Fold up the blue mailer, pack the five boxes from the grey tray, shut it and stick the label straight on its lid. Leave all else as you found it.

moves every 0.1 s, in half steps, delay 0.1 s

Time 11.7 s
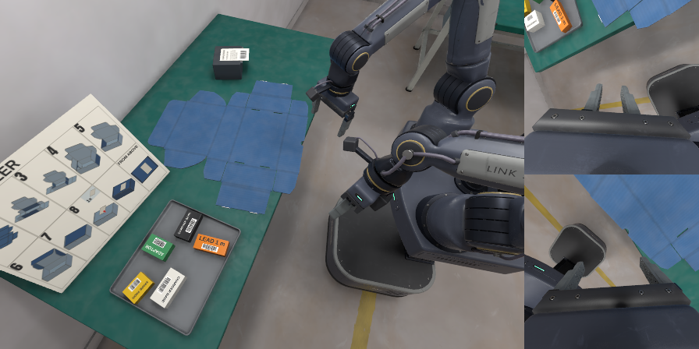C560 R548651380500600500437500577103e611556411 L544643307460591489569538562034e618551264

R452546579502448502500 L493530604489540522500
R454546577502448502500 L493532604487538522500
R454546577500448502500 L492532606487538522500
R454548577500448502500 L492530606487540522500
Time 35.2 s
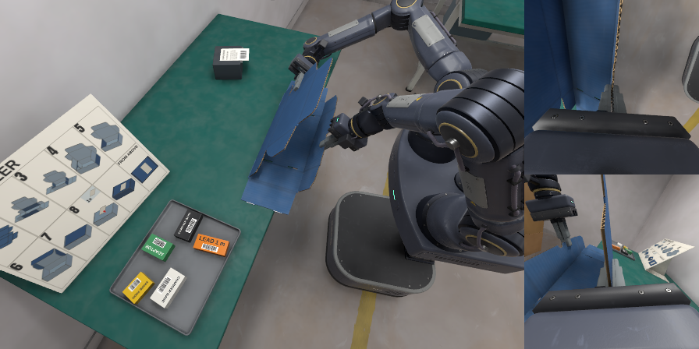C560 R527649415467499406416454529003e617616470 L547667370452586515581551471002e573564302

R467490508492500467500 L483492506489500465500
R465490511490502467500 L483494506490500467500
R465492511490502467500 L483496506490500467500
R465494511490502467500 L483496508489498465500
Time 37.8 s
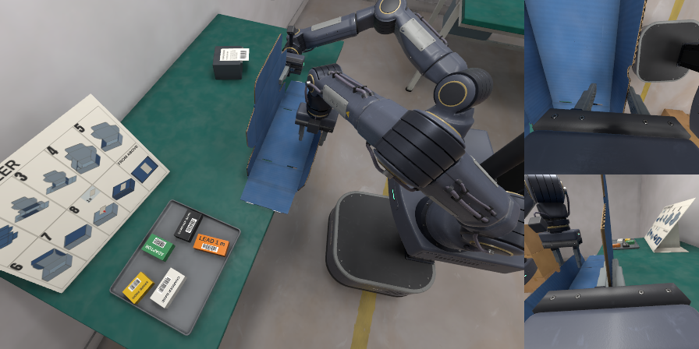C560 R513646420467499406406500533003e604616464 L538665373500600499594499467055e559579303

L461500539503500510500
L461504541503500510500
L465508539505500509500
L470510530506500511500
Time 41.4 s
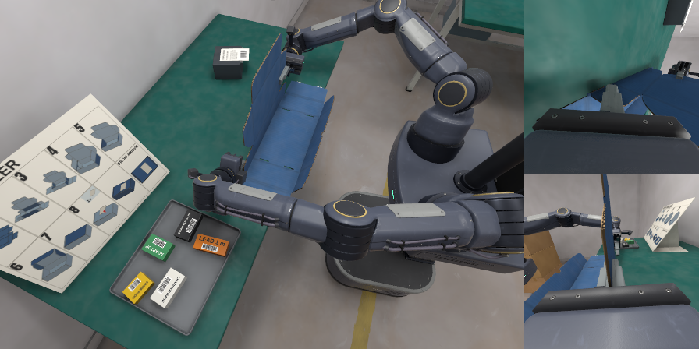C560 R513646420467500406406500533003e604616464 L488671354527561574522421557000e542617280

L565496502514494512500e528462410
L557496517513488521500e530464423
L546494526508484527500
L545490534498482531500
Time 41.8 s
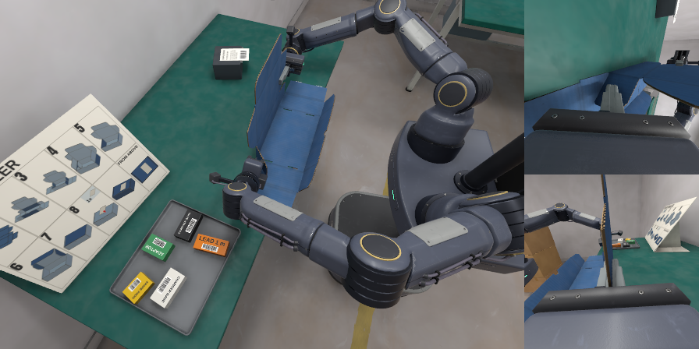C560 R513646419468500405405500532003e604616464 L499670357513558581529420553000e549608263

L546486542490482530500
L538484545486482528500
L524486545483480526500
L504486548481478525500
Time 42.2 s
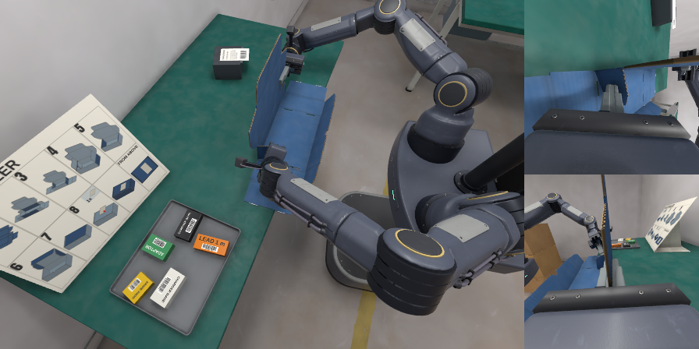C560 R513646419468500405405500532003e604616464 L506668365492564576536431562000e553596263

L486488548479478523500
L472490550476478519500
L466490551476480517500
L476490533485488512500
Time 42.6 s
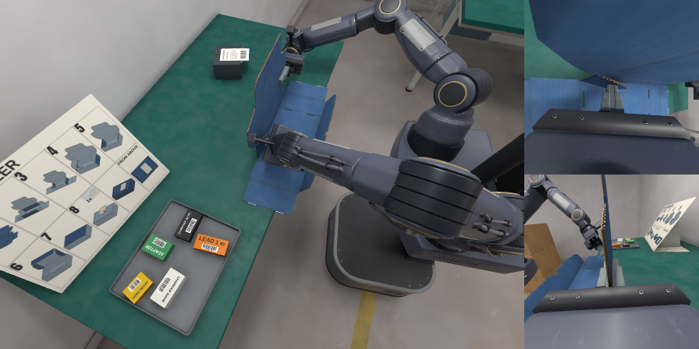C560 R513646420467500406406500533003e604616464 L502666376469573560534449579000e559577291

L489492506495496505500
L509500459501506490500
L528502424505516477500
L538500404507520473500
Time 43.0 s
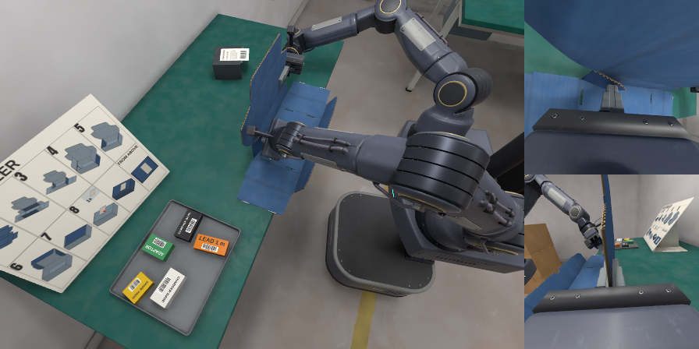C560 R513646420467500406406500533003e604616464 L503666370475576560534448579000e559578284

L540500402507522473500
L535504401507522479500
L529510397510522485500
L527512396511522491500
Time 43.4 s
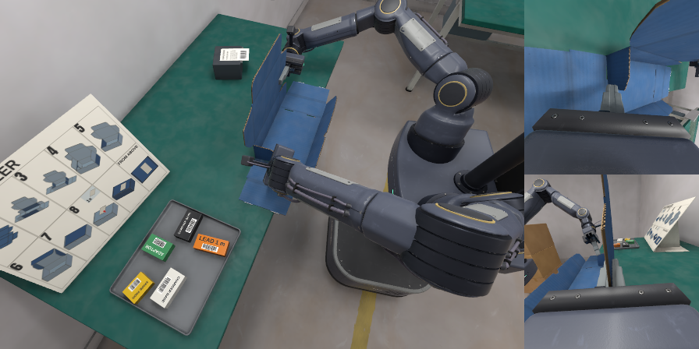C560 R513646420467500406406500533003e604616464 L510667349496575567536439570000e561584263

L527514396511522494500
L544516405512518496500
L564518421510512499500
L584516449508508503500
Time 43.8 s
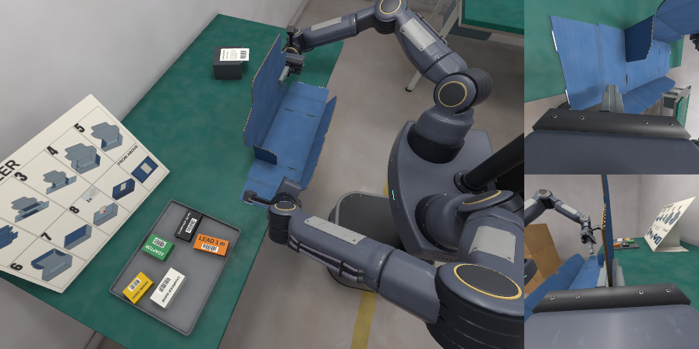C560 R513646420467500406406500533003e604616464 L517670331506570572543433561000e565588250

L588518480
L568518525502500502500
L536514560
L494504559
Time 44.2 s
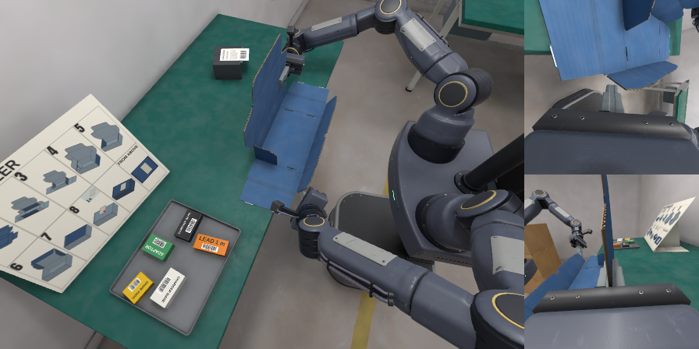C560 R513646419467500406406500533003e604616464 L532674333506567574545432558000e571587243

L459496544
L447488541
L450484549
L463482557
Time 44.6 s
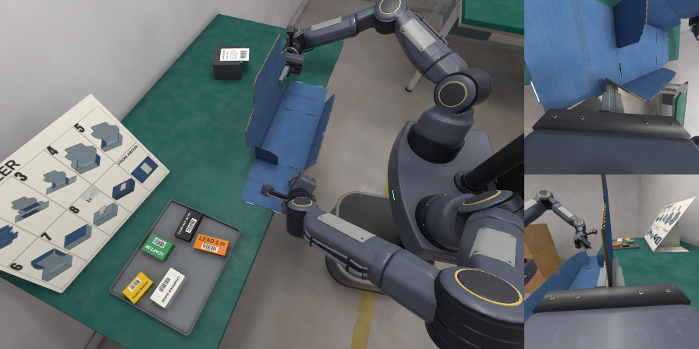C560 R513646420467499406406500533003e604616464 L523672343506567574545432558000e564589251

R502502498502500500500 L474484564
L491488568
L505492568
L530500557
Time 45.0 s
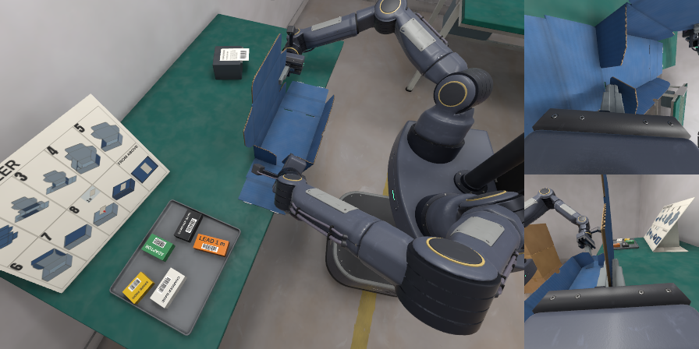C560 R513646420467500406406500533003e604616464 L520670355506568574545432558000e559589258

L552508542
L566512526
L567514515
L543508506
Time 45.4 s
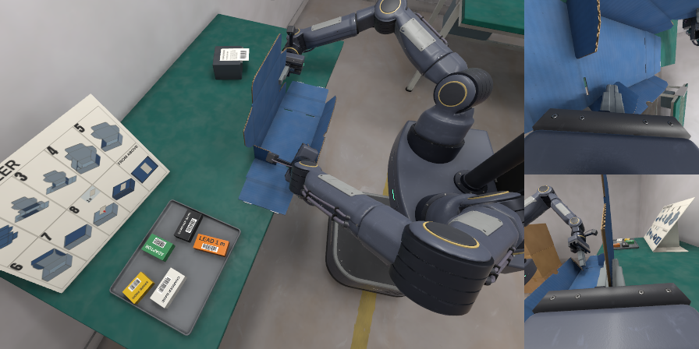C560 R513646420467500406406500533003e604616464 L532672364506567574545432558000e558587263

L518502502
hold
hold
L468500484496500488500
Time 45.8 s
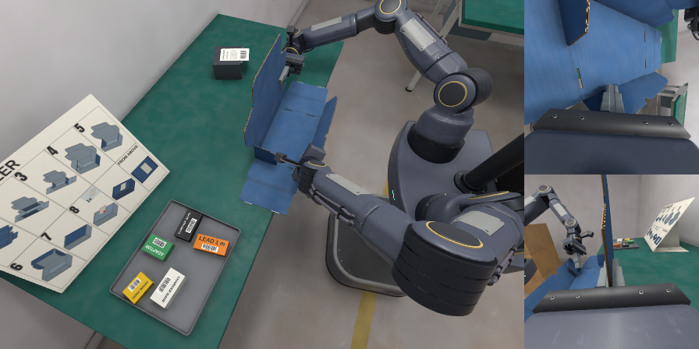C560 R513646420467500406406500533003e604616464 L534673364506567574545432558000e558587263

L435500468491500479500
L420498458491498475500
L424498456491498475500
L432500442492498483500
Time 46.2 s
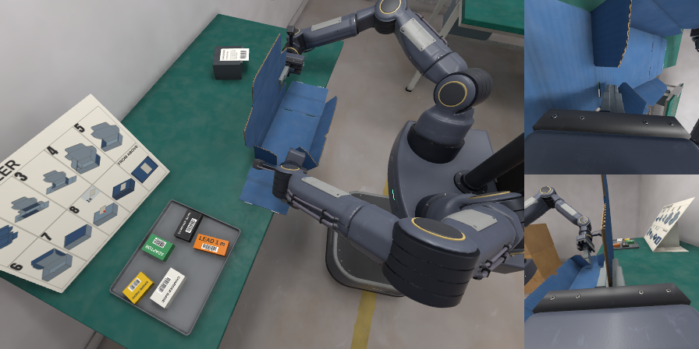C560 R513646420467500406406500533003e604616464 L519673356517570569532430563000e555591266

L444500427495500493500e494524483
L454502411498498500500
L463504404499498504500
L469504403499500506500
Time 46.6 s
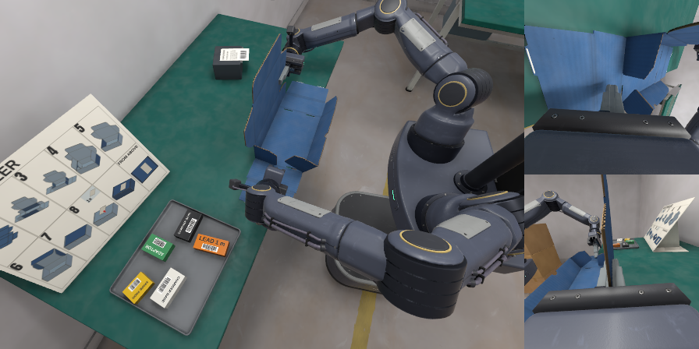C560 R513646420467500406406500533003e604616464 L509673339518571568530430565000e556594260

L467504401501500508500
L467504403501500508500
R502500500500500500500 L469504405499500506500
R505498505494500501500 L476506428499500504500
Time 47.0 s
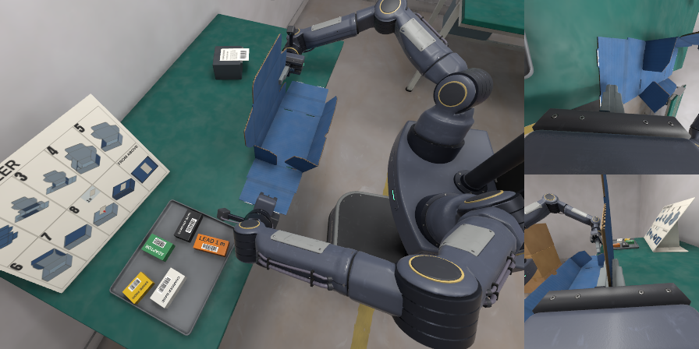C560 R513646420467500406406500533003e604616464 L502674318514572568534432565000e559596253

R508496513488500504500 L486506457
R508492517485500506500 L496504486
R508492517485500506500 L505502507
R508496513488500504500 L512500531
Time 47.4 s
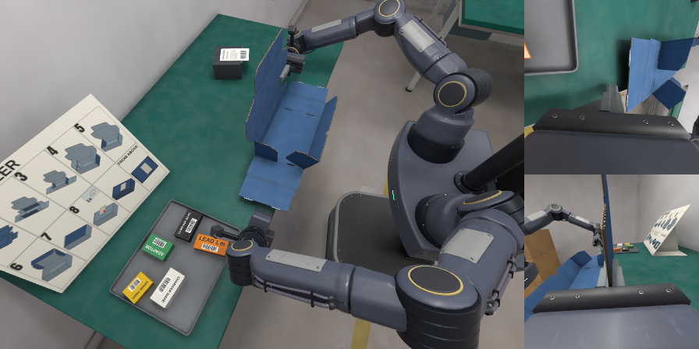C560 R514645422467492406406500533003e605619465 L500675313514572568534432565000e559598251

L518498546500500500540
L521494552500500500540
R502504502 L516490546500500500540
R499506494504500497500 L497484535504500501540
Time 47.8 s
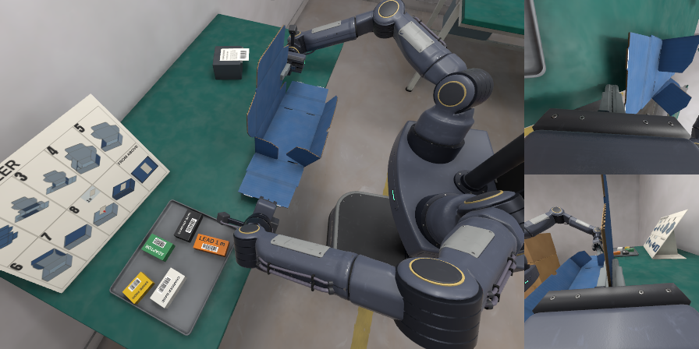C560 R514644423467489406406500533003e605620465 L503675323514573567534433565013e558595254

R498508486510500497500 L481478525508500501540
R495506478510498497500 L484468518508498499540
R497504476508498497500 L496458515503492496540
R500502482506498497500 L510458515498480486540
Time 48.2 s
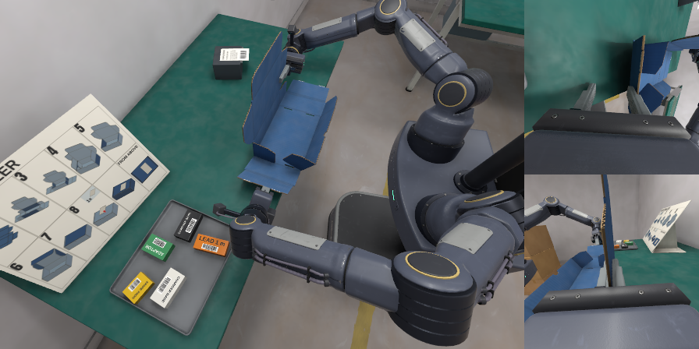C560 R513646421466498406406500534003e605617465 L500670327513569571533430563065e557596255

L521464521497468476538
R501502496 L535472524494456471500
L550476526490446467500
L564482526483434466500
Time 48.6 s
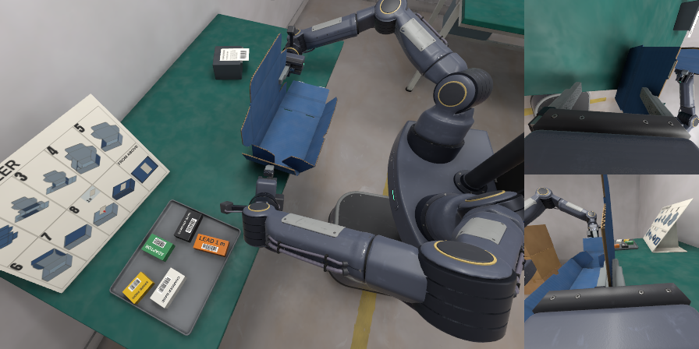C560 R513646420466499406406500534003e605616464 L507663332505571570496430571110e565583258

L573486531480428468500
L573490535482424472500
L572490539487422478500
L559492535492432483500
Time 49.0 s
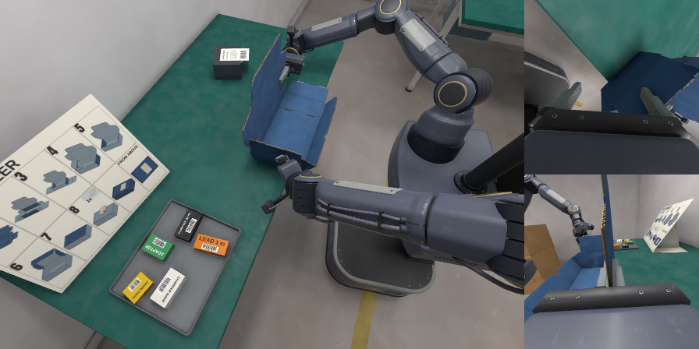C560 R513646420466499406406500534003e604616464 L522660339485580558445445562110e579564268

L544492530494444489500
L532496526497452490500e535466554
L532496526497454492500e536470560
L526496527499452494500e538470576
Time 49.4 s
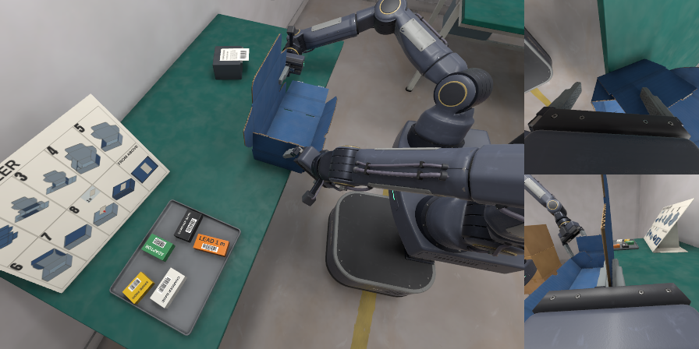C560 R513646420467499406406500533003e604616464 L530659346471584546421451537110e588555280

L514496530501452496500e540474590
L508498531502452498500e544480603
L498498534500454500500e543488609
L478494535500464500500e527500597
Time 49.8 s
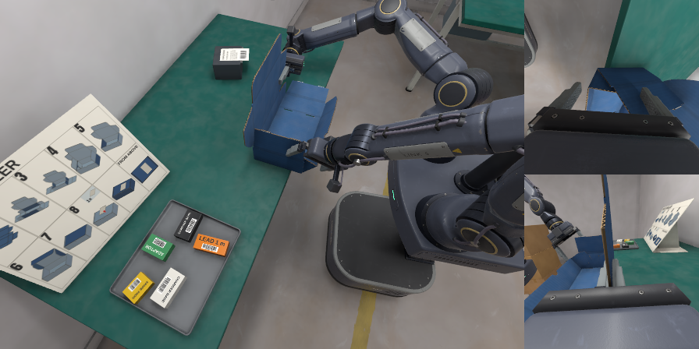C560 R513646420466499406406500534003e604616464 L532659351459584536412453511110e595552294

L462494533498476500500e511510581
L458496530494488501500e499516567
L465500527490498503500e493516553
L481504523489508508500
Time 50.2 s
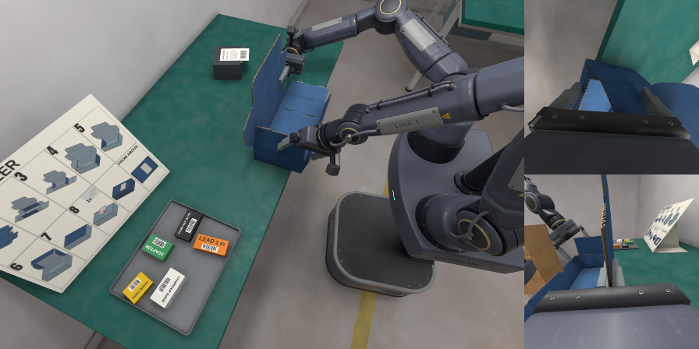C560 R513646420466499406406500534003e604616464 L524658358454585526412453499110e599553314

L495506523487514508500
L501508524485518506500
L503512524484520502500
L503518524485522496500
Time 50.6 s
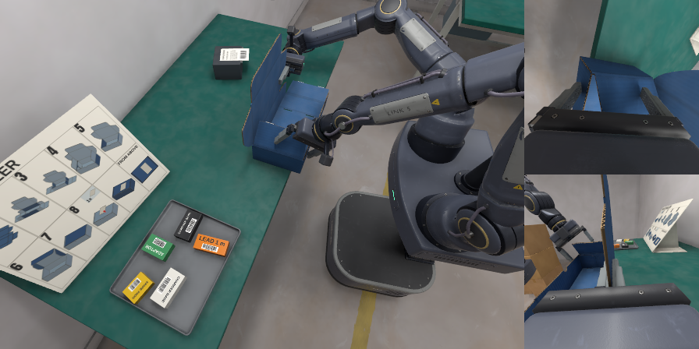C560 R513646420466499406406500534003e604616464 L523660363453586522414450514110e599555320

L503526520485524492500
L504528514485526490500
L512526496481538490500
L530518468473562495500
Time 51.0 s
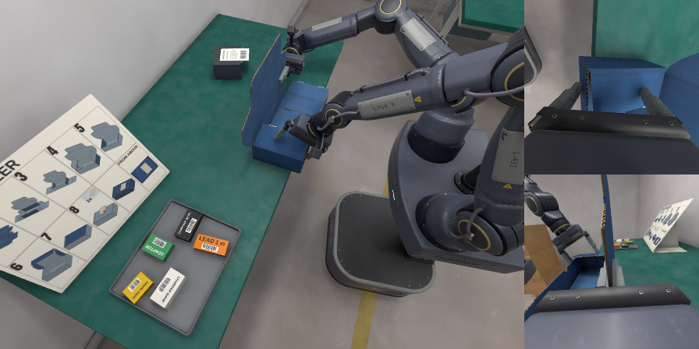C560 R513646420466499406406500534003e604616464 L524665365463591519417458537110e592558320

L532508449472580502500
L508504451475592507500
L473502465481596513460
L449502482486598520460
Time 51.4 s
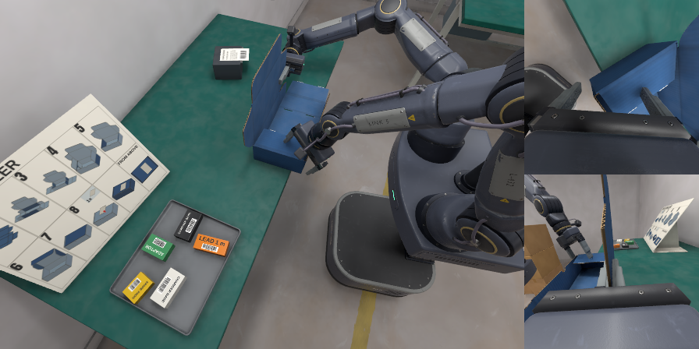C560 R513646420466499406406500534003e604616464 L525666357471593524460466585110e584558304

L436500502493598523460
L430498523499596526500
L440500532503582526460
L463504537505558522470
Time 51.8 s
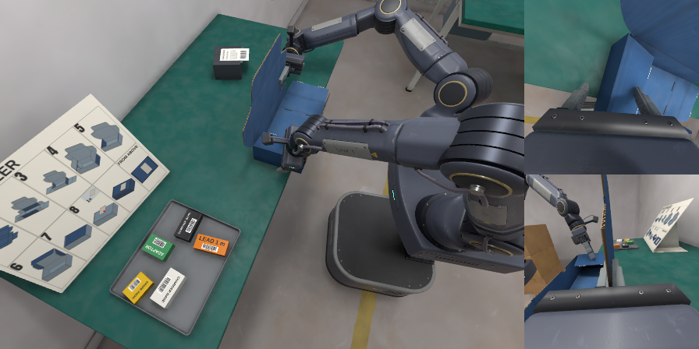C560 R513646420466499406406500534003e604616464 L513666360476589538522467592076e571565292

L480514531499534520479
L488522516488508518500
L491526505484494518493
L490526499484490516500
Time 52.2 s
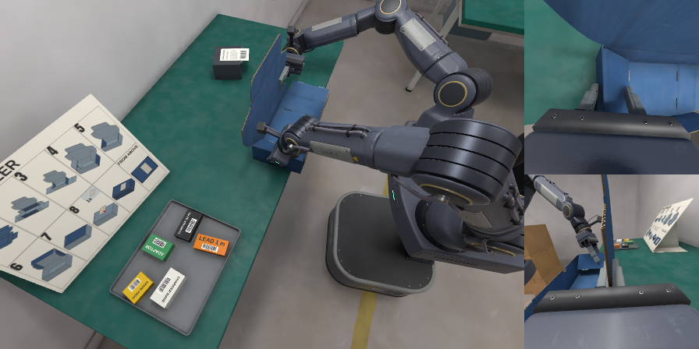C560 R513646420466499406406500534003e604616464 L509669364470588538544477587042e567569295

L490530497482488516494
L489530489474482516500
L490518487472482516484
L492506487483488510500
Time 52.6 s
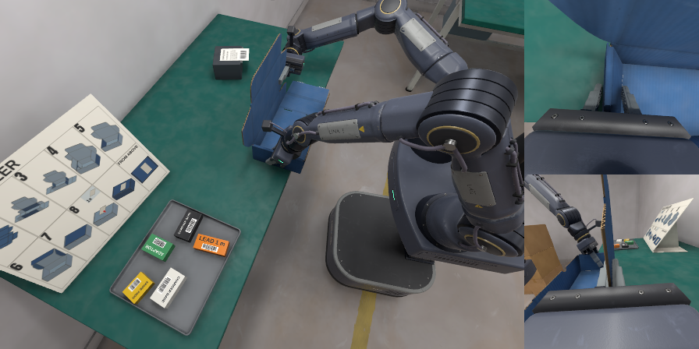C560 R513646420466499406406500534003e604616464 L507674363458589519537497593027e574567315

L494500489495494505490
L494500487498496502490
L495500491496498501490
L497498490496498501490
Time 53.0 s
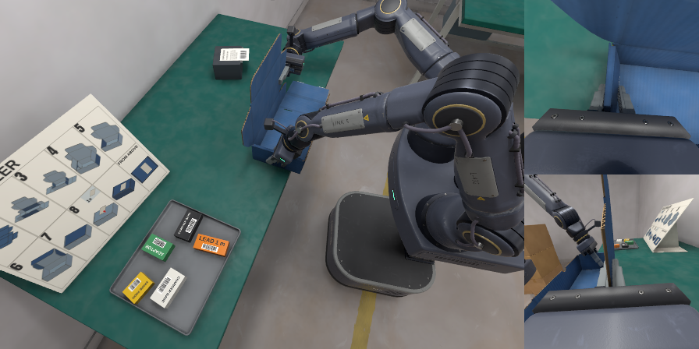C560 R513646420466499406406500534003e604616464 L506674363457588519536498593021e574567316

L497498494496498503490
L499498496496496503491
L499498496496498501492
L500498498496498501493
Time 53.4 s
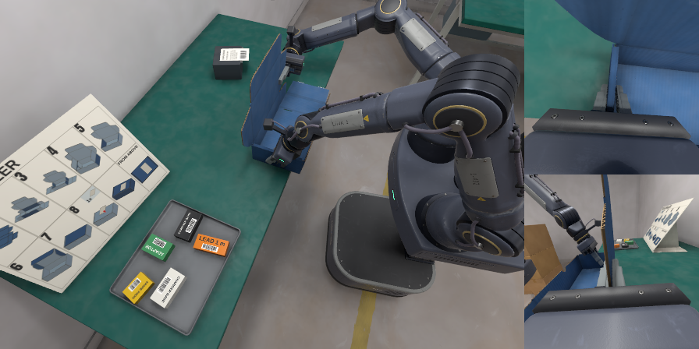C560 R513646420466499406406500534003e604616464 L506674362456588518536499593014e574567315

L500500500498498502494
L500500502498498502495
L502500502500498500495
L502500502500498500495
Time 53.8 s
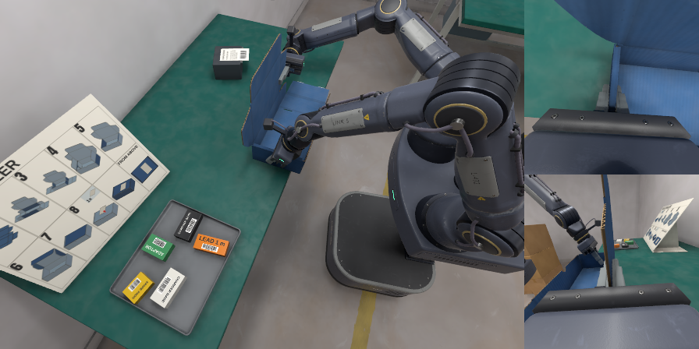C560 R513646420466499406406500534003e604616464 L506674361456588517536500593009e575567316

hold
L502504502500498500505
L502512502
L502520502
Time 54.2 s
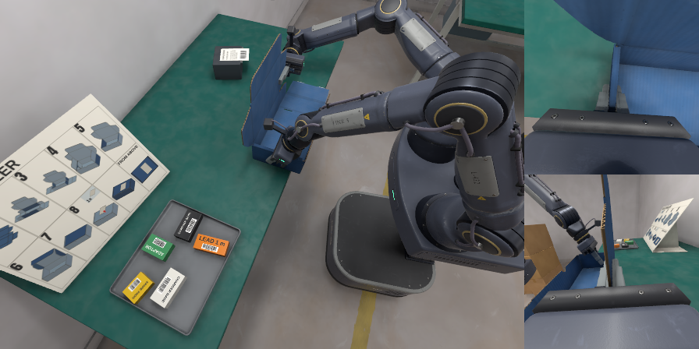C560 R513646420466499406406500534003e604616464 L506674361456588517536500593009e575567316

L502530502
L502538502
L502542502500498500505
L502538502502498498500
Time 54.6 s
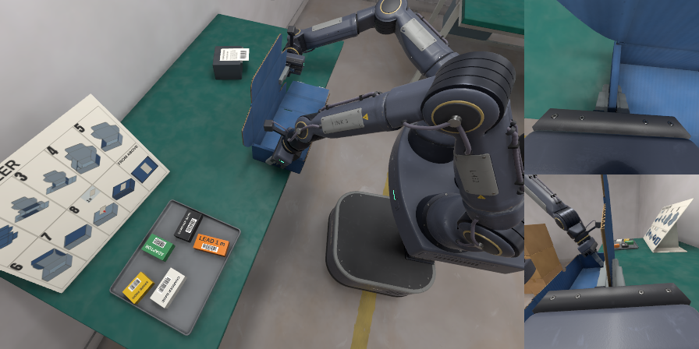C560 R513646420466499406406500534003e604616464 L506676361456588517536501593010e574568318

L502532502
hold
hold
R500500498500500500500
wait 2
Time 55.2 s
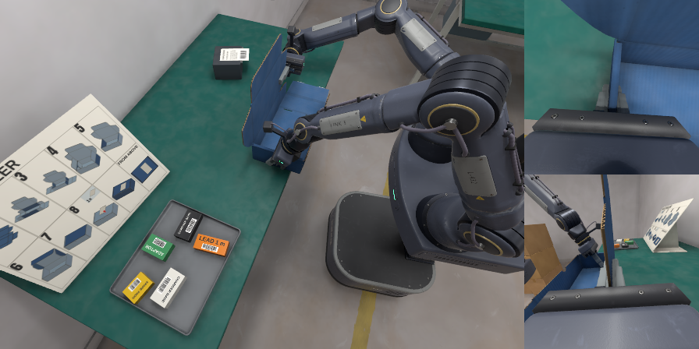C560 R513646420466499406406500534003e604616464 L506677361456589516536500593009e573568317

hold
R500500498500498500522 L502514502502498502490
L502500502
R502500498500500500500 L502496502
hold
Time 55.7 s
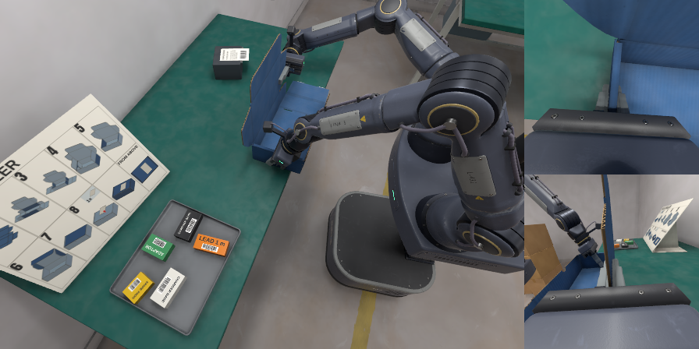C560 R513646420466499406406500534003e605616464 L506677361457589516536500593009e574568317

hold
R505494505502498500500
R517498538503500490500
R530500575502504482475
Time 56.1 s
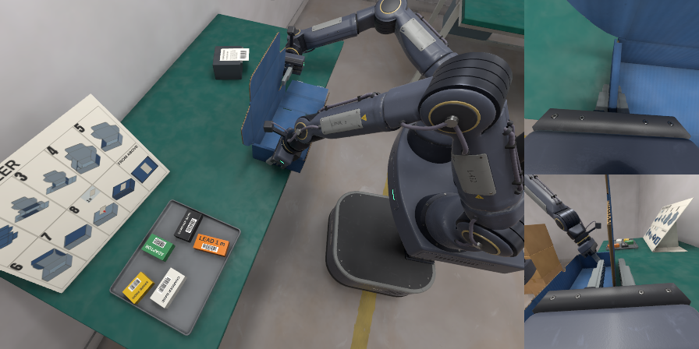C560 R513646421466500406406501534025e605615465 L506676362456588517535500594009e574568318

R535500596499508478500
R530502593499508476500
R515506565499512464500
R499510540500516452500
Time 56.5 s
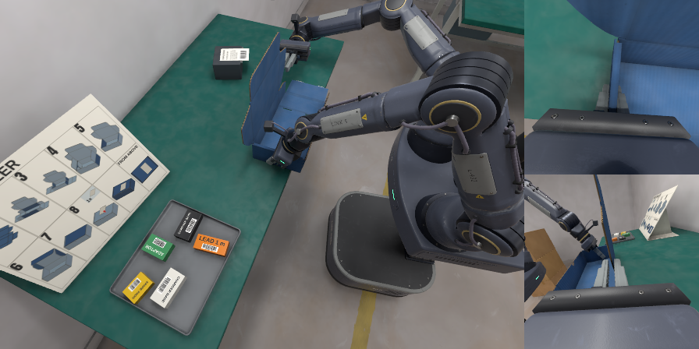C560 R520647440462506408410518539000e610613466 L506676362456588517535500594009e574568318

R491512527501518445500 L500498498
R489514526501518443500 L500498500500500500500
R489516522499518444500
R488520520499520444500 L502500498
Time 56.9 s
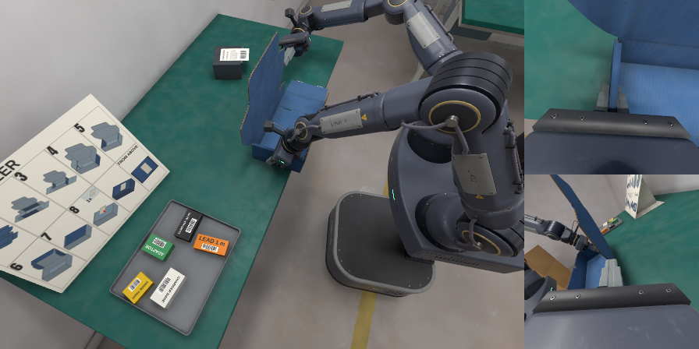C560 R518649446456521413426547548000e609608465 L506676362456588516535500594009e574568318

R490524513501520443500
R493526507501518443500
R492530499501518443500
R493536491501518443500
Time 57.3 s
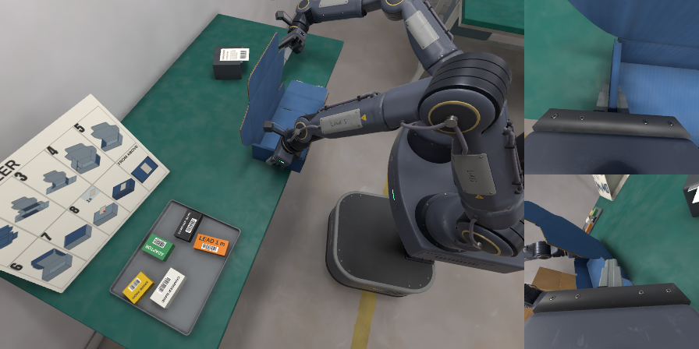C560 R516654450457539419460572556000e605604461 L506676362456588517535500594009e574568318

R494540487499518446500
R496540484499520444500
R497538480501518447500
R496534472500516454500
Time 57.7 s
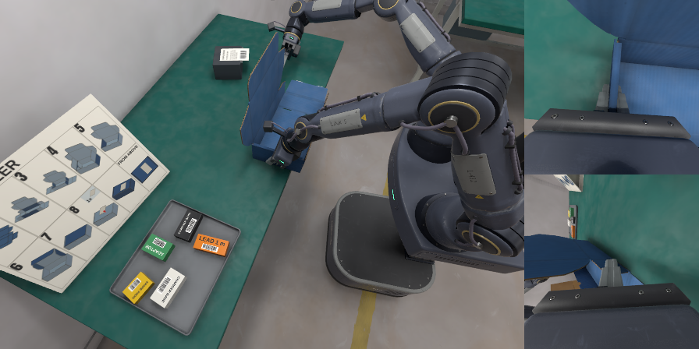C560 R514664448467556424505581558000e596603455 L506676362456588517535500594009e574568318

R493532461500510472500
R492526453
R495514464
hold
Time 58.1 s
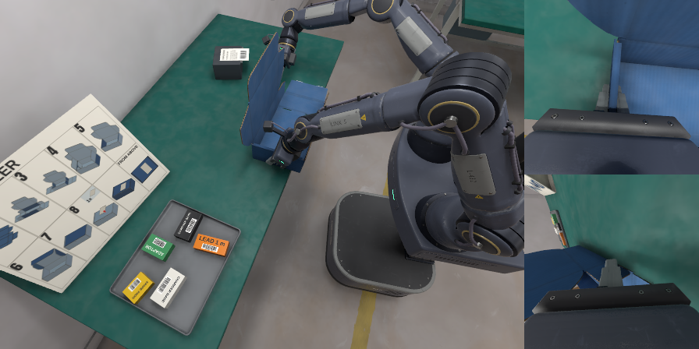C560 R512670440473562426522579558000e593602452 L506676362456588517535500594009e574568318

hold
hold
hold
R531500492
R560500484498500502500
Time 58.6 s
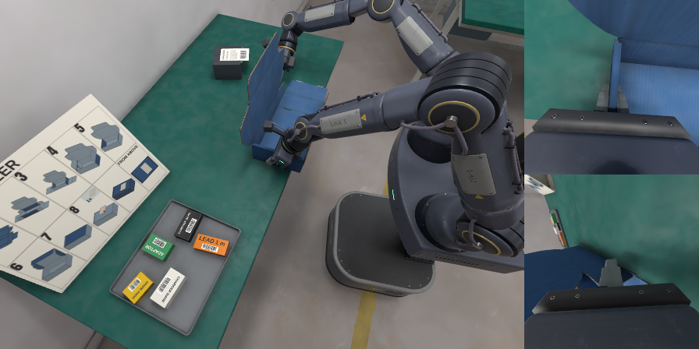C560 R512671439473562426522579558000e593602452 L506676362456588517535500594009e574568318

R567498469495504509500
R551498455496508517500
R532496449505512524500
R518494449513514524500
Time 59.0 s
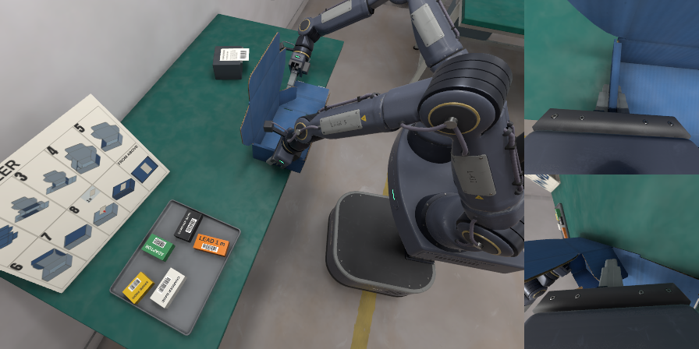C560 R525671431462557428516581556000e608590455 L506676362456588517537500593009e574568317

R511490444521516521500
R506488439526518517500
R498484440530520512500
R487484447531520508500
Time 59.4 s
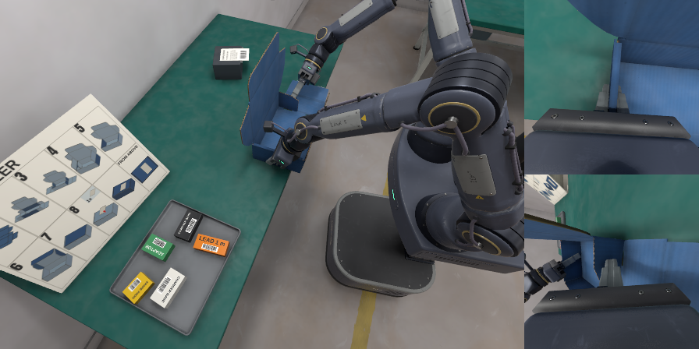C560 R525669419445563445514572568000e615579451 L506676362456588517536500593009e574568318

R473486461531522506500
R460488471531522502500
R447490479530522500500
R441490482530518498500
